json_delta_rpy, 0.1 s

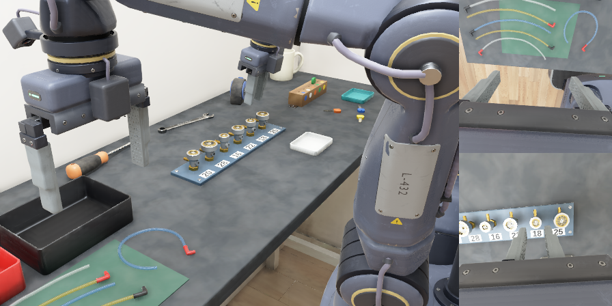R 491 -145 107, 19 0 -98, 0 -100 0, 27. L 315 436 221, 0 0 -100, 0 -100 0, 110. Camera -53 708 465, 52 -73 -45, -81 -58 0

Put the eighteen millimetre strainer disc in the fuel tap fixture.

{"right": {"position": {"x": -10.2, "y": -0.3, "z": 10.2}}}
